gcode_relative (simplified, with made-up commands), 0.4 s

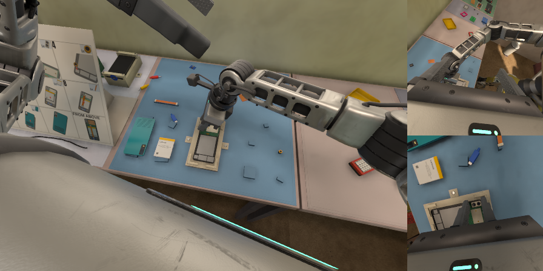R 394 145 34, -7 36 -93, 98 18 0, 27. L 319 117 380, 18 -78 -60, -94 -31 13, 110. Base. Head 22 60. Camera 102 25 502, 46 19 -87, 38 -93 0

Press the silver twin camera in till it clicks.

T1 G91 G1 X-0.8 Y1.1 Z-10.1 A0.0 B0.0 C0.0 S0.0
